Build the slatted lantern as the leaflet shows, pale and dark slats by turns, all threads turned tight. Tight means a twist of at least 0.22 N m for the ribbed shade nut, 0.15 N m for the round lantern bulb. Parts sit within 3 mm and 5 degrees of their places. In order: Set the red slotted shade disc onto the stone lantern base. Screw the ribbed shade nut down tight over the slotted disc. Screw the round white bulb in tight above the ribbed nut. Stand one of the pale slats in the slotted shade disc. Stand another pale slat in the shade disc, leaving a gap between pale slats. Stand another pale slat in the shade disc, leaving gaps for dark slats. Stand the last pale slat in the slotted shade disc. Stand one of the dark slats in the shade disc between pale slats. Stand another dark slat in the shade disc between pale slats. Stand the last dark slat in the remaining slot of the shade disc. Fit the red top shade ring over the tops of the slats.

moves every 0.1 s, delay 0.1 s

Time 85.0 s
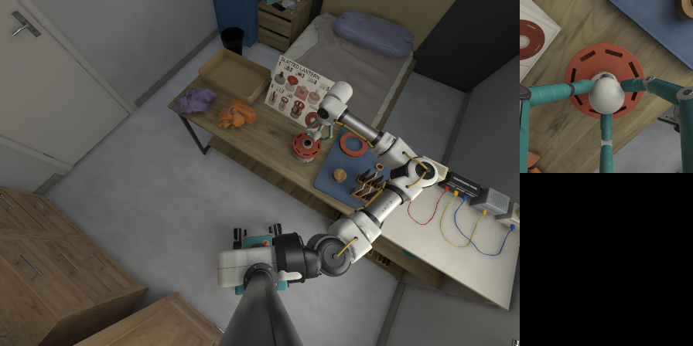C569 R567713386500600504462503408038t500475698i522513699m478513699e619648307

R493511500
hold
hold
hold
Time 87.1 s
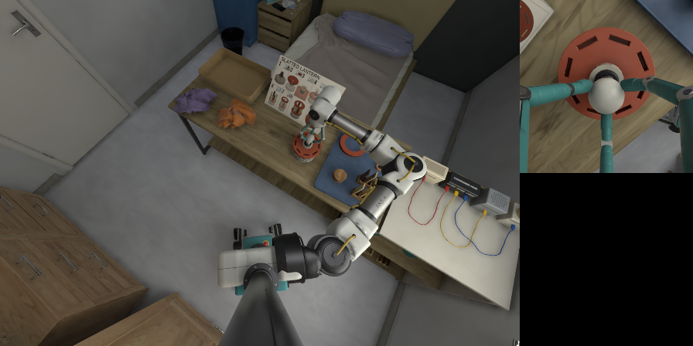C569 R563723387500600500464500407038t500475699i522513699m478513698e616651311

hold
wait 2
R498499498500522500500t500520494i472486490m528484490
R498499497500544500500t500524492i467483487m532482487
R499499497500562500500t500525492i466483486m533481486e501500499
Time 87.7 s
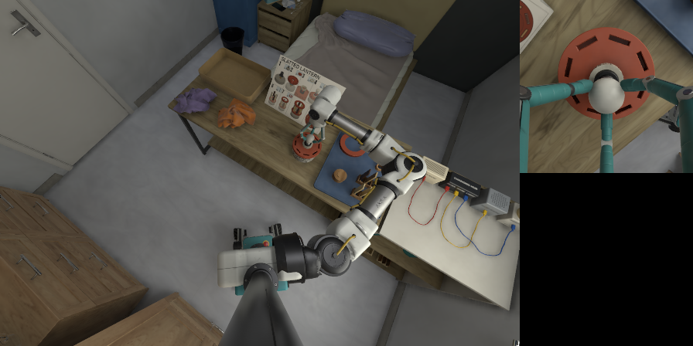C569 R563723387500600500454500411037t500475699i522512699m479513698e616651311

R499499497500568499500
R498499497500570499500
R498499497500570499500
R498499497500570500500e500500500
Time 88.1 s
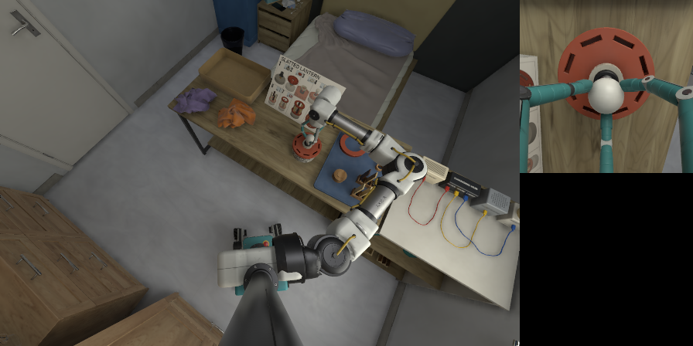C569 R563723386500600500409500458037t500475699i521512698m478512698e616651311

R498499497500569500500
R498499497500570500500
R498499497500570500500e500499500
R498499497500570500500
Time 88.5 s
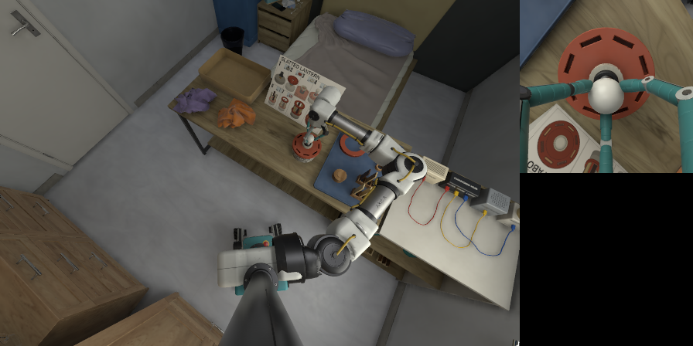C569 R563724386500600500407500536037t500475699i521513698m478512698e616651310

R497499497500569500500
R497499497499569500500e499500501
R497499498499569500500
R497499498500570500500
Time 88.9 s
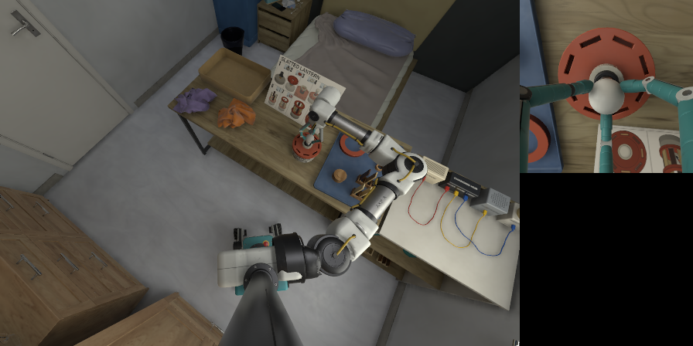C569 R563724386500600500469500595037t500476698i520514698m478513698e616651311

R497499498500570500500e500500500
R497499498500570500500
R497499499500570500500
R497499499500570500500e499499501
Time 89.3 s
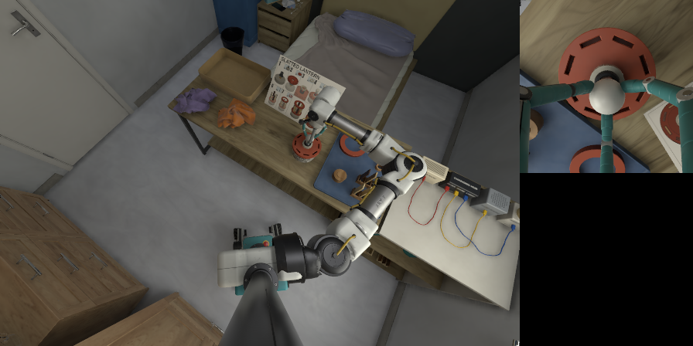C569 R562724386500600500547500588037t500477698i521514699m478514698e615650311

R498499499500569500500
R498499499500569500500
R498499499501570500500t499522493i466481486m535480486
R498499499501570500500e501500499
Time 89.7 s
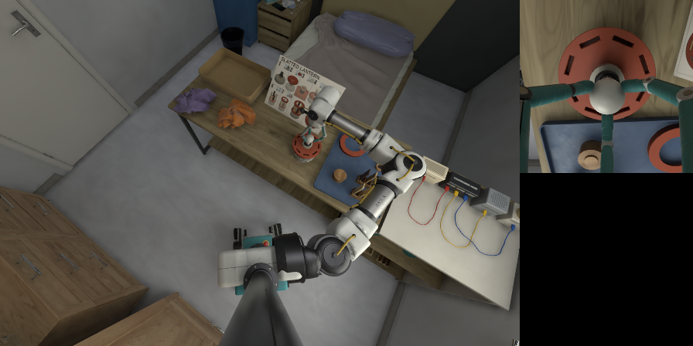C569 R562724387501600500596500529037t500477698i521514699m479514698e615651312

R498499498501566500500t500517495i474486490m526484490
R498499498500547501500t500506499i490495498m509494498
R498499498500526501500t500499500i500501500m499500500
Rt500499500i500501500m498500500
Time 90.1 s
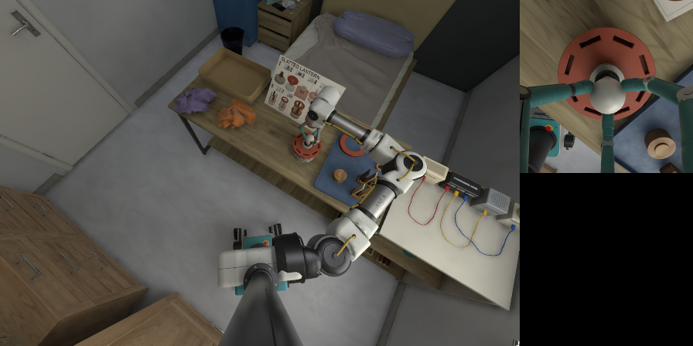C569 R562724386500600500593500462039t500476698i523514699m479515699e615650311

Rt500498500i500501500m498500500
Rt500498500i500501499m498500500
Rt500494500i502502499m495502500
Rt500493501i504503500m494502501
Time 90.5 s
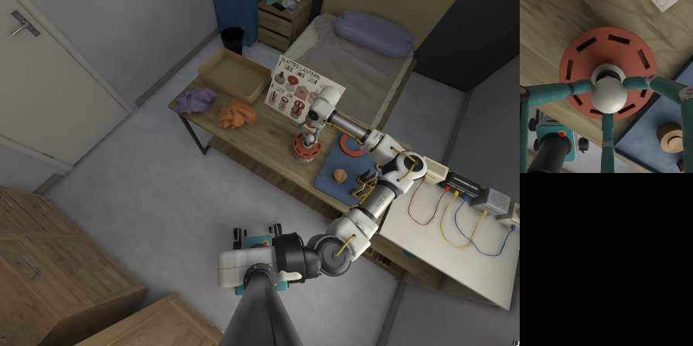C569 R562724386500600500591500458044t500473698i526515699m476516699e616650311

hold
Rt500497501i502501501
Rm499500500
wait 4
R500499499
hold
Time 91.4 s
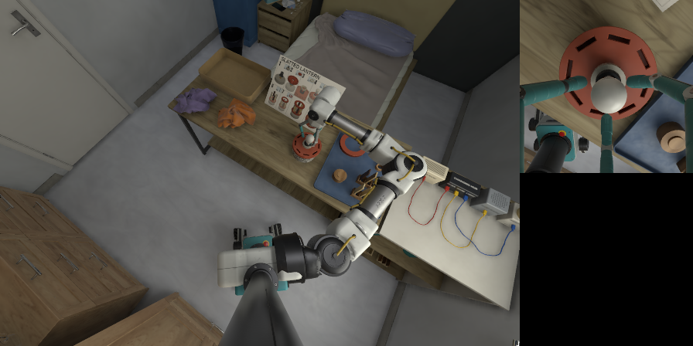C569 R563724386500600500591500458056t500466700i530518700m471517700e616650311

hold
R500499500500477499500
R500498500500454499500e499499501
R499498499500436499500
R499498498500430500500
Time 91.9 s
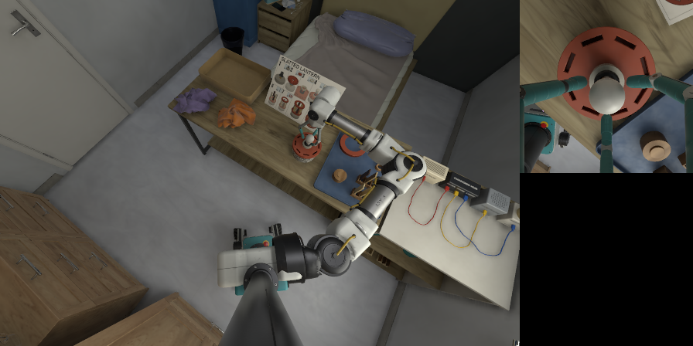C569 R563724387500600500600500496056t500466700i530518700m471517700e615650311

R499499497499428500500
R500499498499428500500e501501499
R499498499499428500500
R499498498500428500500
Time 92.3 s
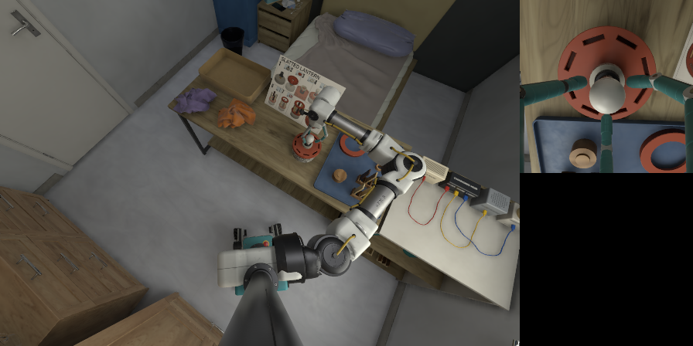C569 R563724386501600500578500563056t500466700i530518700m471517700e616651311

R499498498500427500500e501500499
R500499498500427501500
R500498499499428500500
R500498499499428500500
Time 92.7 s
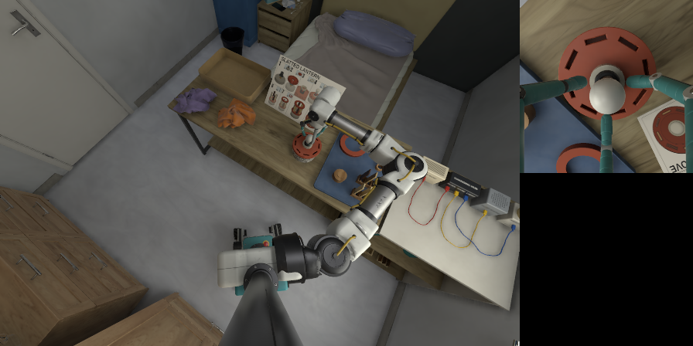C569 R563724386500600500495500600056t500466700i530518700m471517700e616650311

R500499499499428500500e499500501
R500498499500428500500
R500499499500428500500
R499498499500427500500
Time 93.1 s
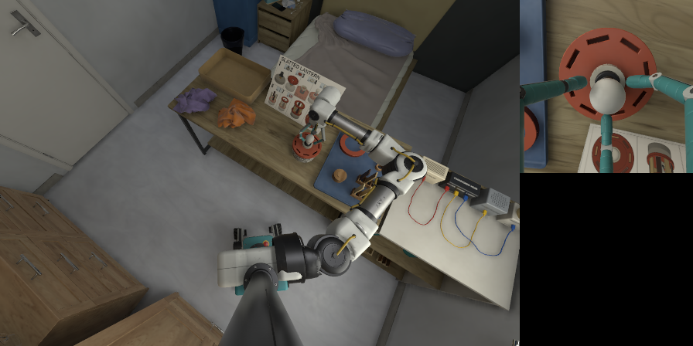C569 R563724386500600500424500565056t500466700i530518700m471517700e616651311

R499499500499427500500e499501501
R499499500499427500500
R499499500500428500500
R499499499500428500500e500499500
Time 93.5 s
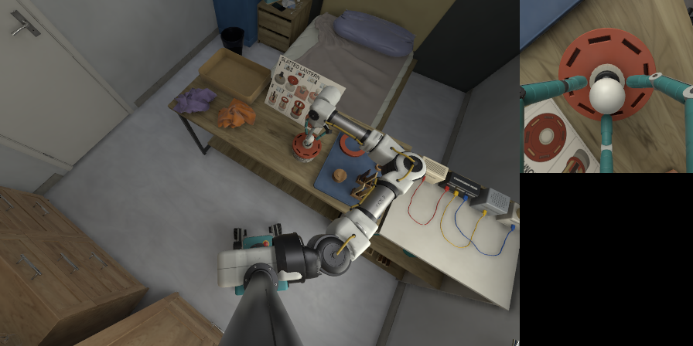C569 R563724387500600500400500497056t500466700i530518700m471517700e616651311

R499499499500428500500
R499498499500428500500t500502500i497498500m502498500
R498498499500428500500t500506498i493495498m507495498
R498498499500428500500t500502500i498499500m502499500
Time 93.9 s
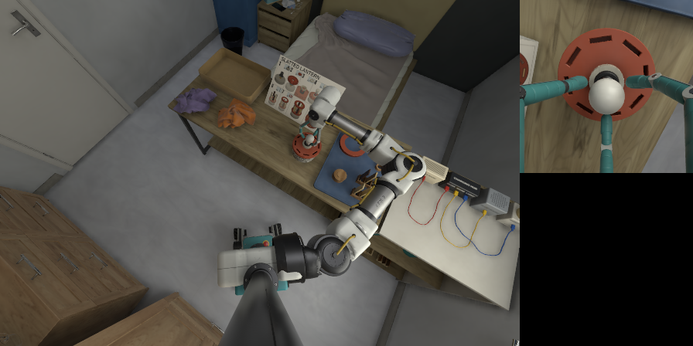C569 R563724387500600500442500418049t500469699i526515699m473515699e616651311

R498499499500427500500i501500500e500500500
R498498499500427500500
R498498499500427500500
R499499499499432500500
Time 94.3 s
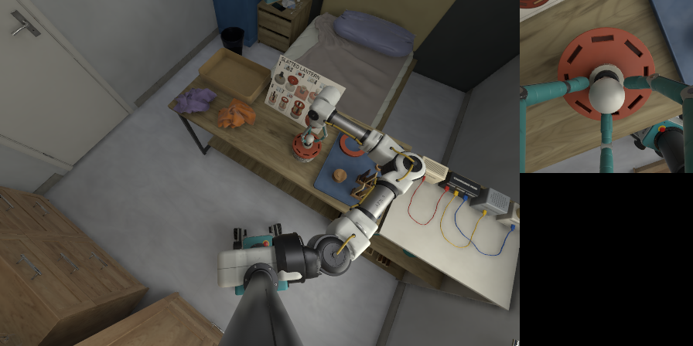C569 R563724387500600500511500401050t500469700i527515699m473516699e616651311

R499499499500451500500
R499498499500473500500
hold
Rt500503500i498499500m502498500
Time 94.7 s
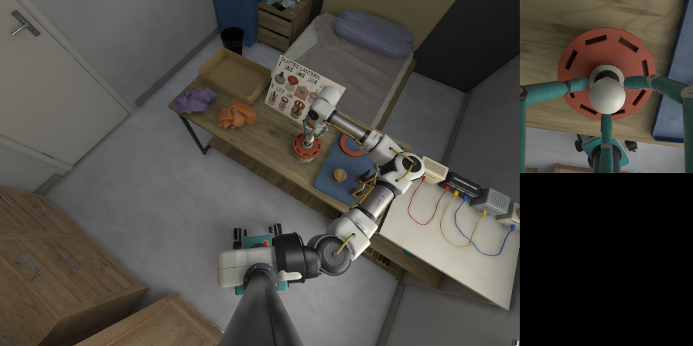C569 R563724387500600500560500420050t500469700i527516699m473516699e616652311

R499499499t500505500i493496500m504497500
Rt500505500i492495500
Rt500505500i496498500m504498500
Rt500501500i499499500m501500500
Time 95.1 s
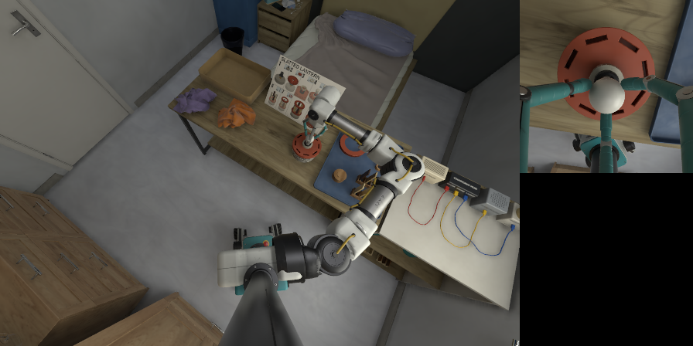C569 R563724387500600500561500421041t500474700i524514700m476514700e616652311

Rt500511497i486492496m514492496
Rt500519494i475486491m524486492
Rt500519494i474485490m525486491
R499499499500504500500
R500499499500523500500e501498499
R500499499500545500500
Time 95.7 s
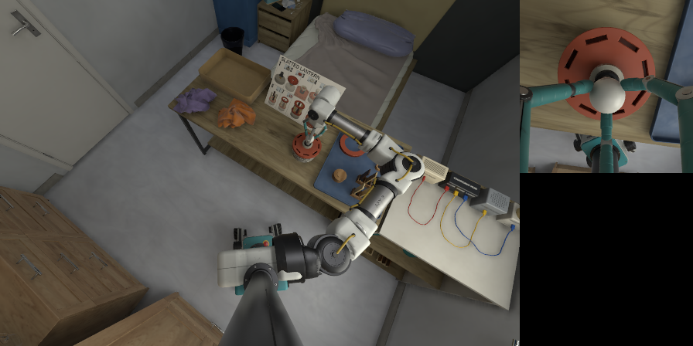C569 R563724387500600500559500419037t500476699i523513699m478513699e615652312

R500499499501563499500
R500499499501570499500e500499500
R500499498501572499500
R500499498501572500500t500520493i471484488m527485489
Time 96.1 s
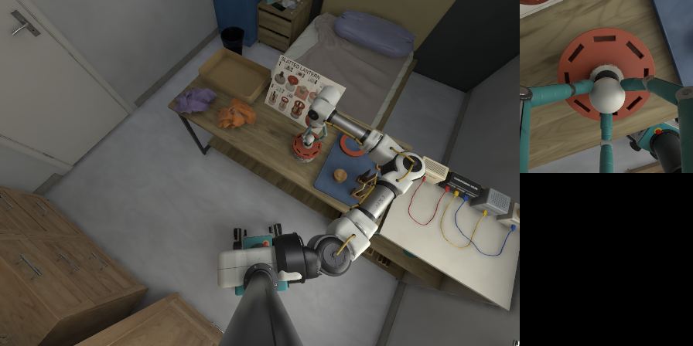C569 R563724387501600500485500401037t500476699i522512699m478513699e616651311

R500499498501572500500t500523492i467482486m530483487e501500499
R500499498500572500500t500521493i470484488m528484489
R500499498500573500500t500523493i468483487m530483488
R500499498500573500500t500520494i471484489m527485490e500500500
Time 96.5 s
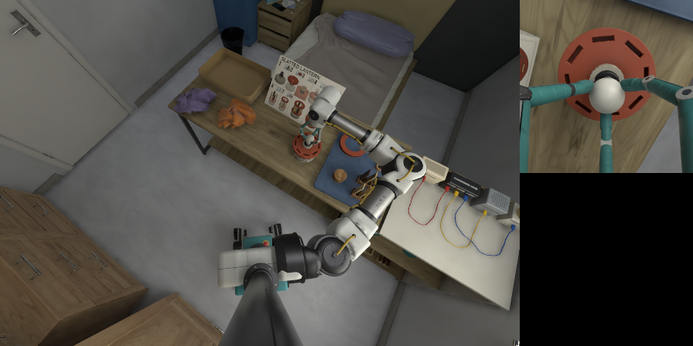C569 R564724387500600500417500444037t500476698i522513699m478512699e616651311

R500499498501573499500t500523493i468482487m531484488
R499499498501572499500t500525492i465480485m534482486
R499499498501572499500e500500500
R499499498500572500500
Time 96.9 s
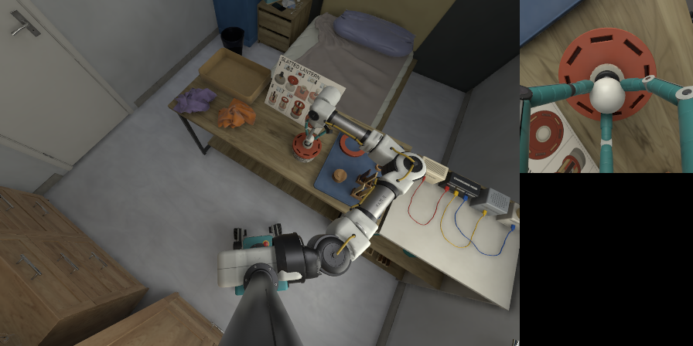C569 R564724387501600500403501523037t500476698i522513699m478513699e616651311

R499499498500573500500
R499499498500573500500e500499500
R498499498501573499500
R498499498501572499500
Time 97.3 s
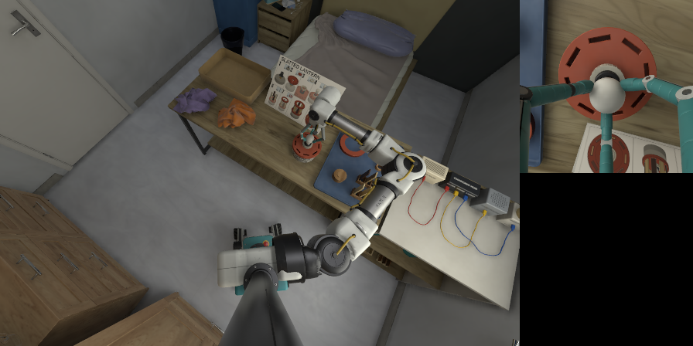C569 R563724386500600500443500582037t500477698i522513699m479513699e616651311

R498499498501572499500
R498499499500572500500e500500500
R498499499500573500500t500522493i468483487m530484488
R498499499500573500500t500523492i466482486m532482486
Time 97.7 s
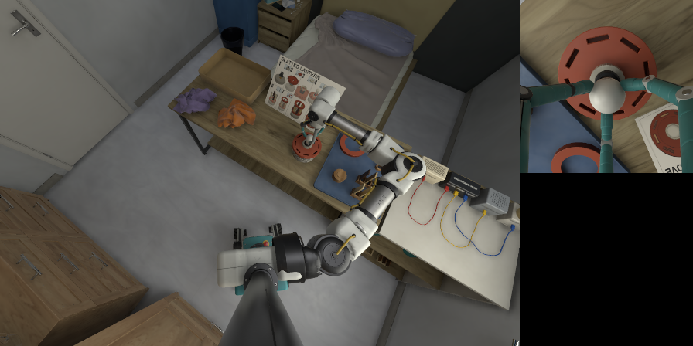C569 R563724386500600500532500595037t500476698i522513699m479513699e616651311

R498499499501573500500t500522493i468483487m530484488e500499500
R499499499501572500500t500523493i465482486m532482487
R499499499501572500500t500520494i469484488m529484489
R499499499500572500500t500523492i465482485m532482486e500500500
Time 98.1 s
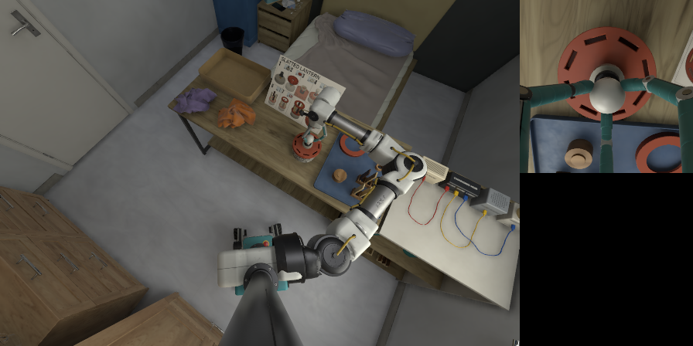C569 R563725387500600500591500541037t500477698i522513699m478513699e616651311

R499499500500573500500t500525492i464481485m534482486
R499499500500569499500t500519494i472485489m526486490
R499499499500550499500t500506499i490495498m509495498
Rt500499500i501500500m499500500
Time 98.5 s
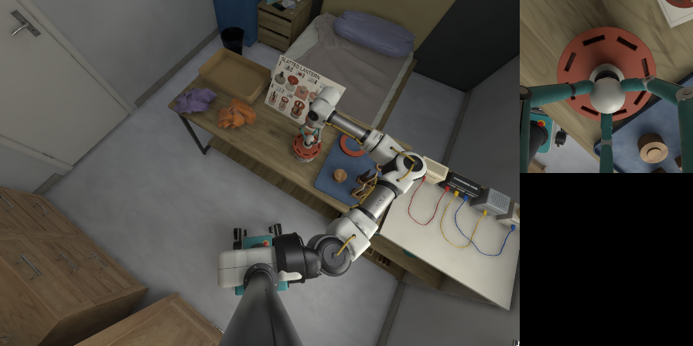C569 R563725387501600500594499466038t500476698i522513699m478513699e615651311

Rt500499500i501501500m499501500
Rt500499500i501501500m499501500
Rt500498500i501501500m498501500
Rt500495500i504503500m495502500
Rt500492500i505504500m495503500
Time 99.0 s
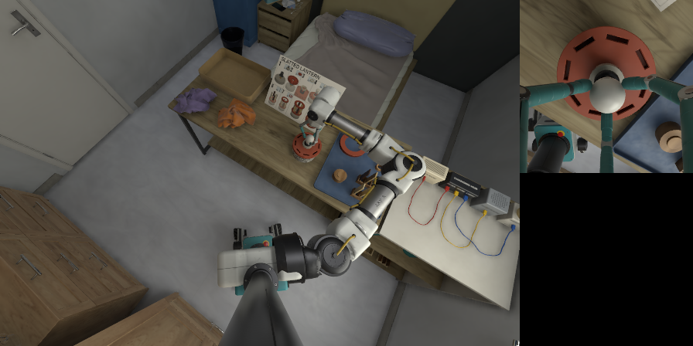C569 R563725387501600500591499458043t500473699i525514699m476514699e615651311

Rt500494500i504503500m496502500
hold
Rt500500501
hold
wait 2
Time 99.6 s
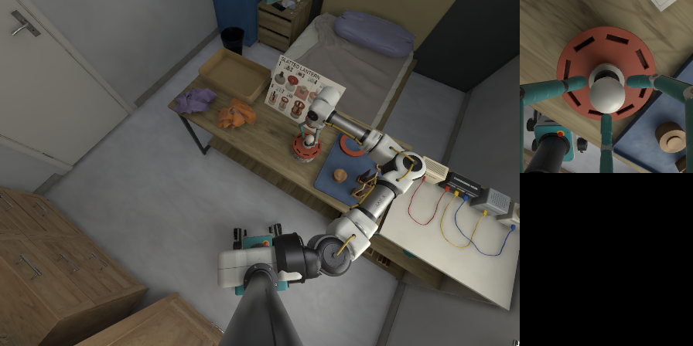C569 R563725387501600500591499458056t500466700i530518699m471517699e615651311

R499498499500478501500e501499499
R498498498500455501500
R498498498500436501500
R498499497500429500500e501501499
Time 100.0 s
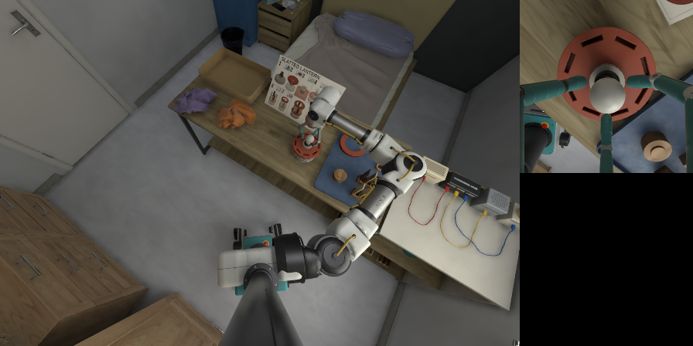C569 R563724386500600500600500496056t500466700i530518699m471517699e616651311

R499499498500428500500
R499498498500428500500
R500498498500428500500e501500499
R500499498500427500500
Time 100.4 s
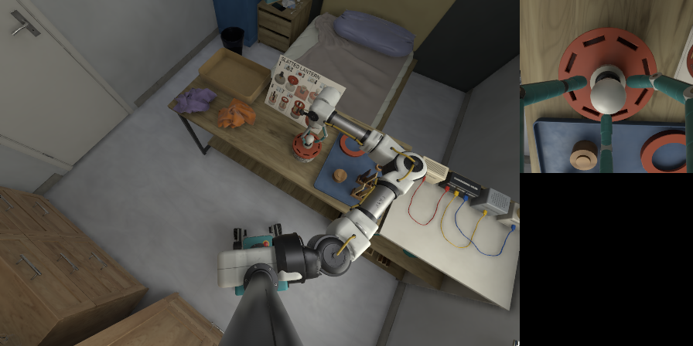C569 R563724386500600500571500570056t500466700i530518699m471517699e616651311

R500499499500427500500
R500499499500428500500
R500498499500428500500e500500500
R500498499500428500500
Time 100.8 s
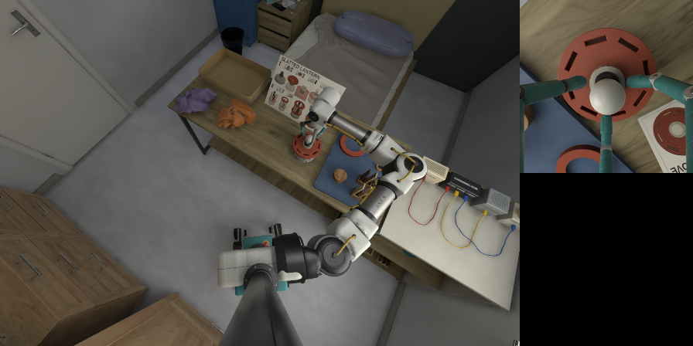C569 R563724386500600500496500600056t500466700i530518699m471517699e616651310

R500498499500427500500
R499499499500428500500
R500499500500428500500e500500500
R499499499500428500500
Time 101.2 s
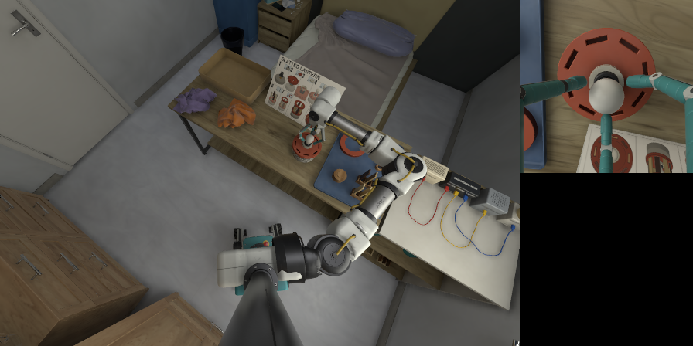C569 R563725386500600500431500572056t500466700i530518699m471517699e616651311

R499498500500427500500
R499499499500427499500
R499499500500428499500e499501501
R499499499500428500500
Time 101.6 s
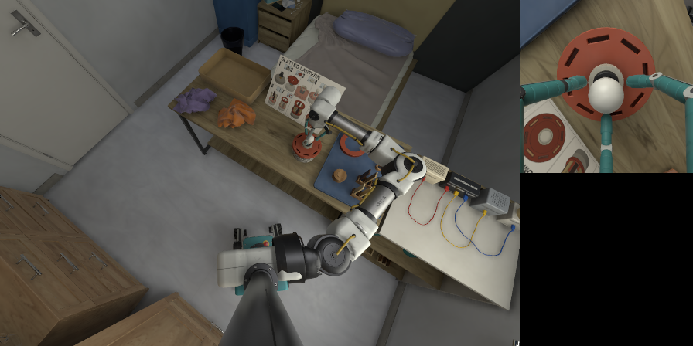C569 R563725386500600500401500487056t500466700i530518699m471517699e616652311

R498498500500428500500
R498498499500428500500t500503500i498498500m502499500e500500500
R498499499500427500500t500505499i495497499m505497499
R498498499500427500500t500513497i485491496m515491496
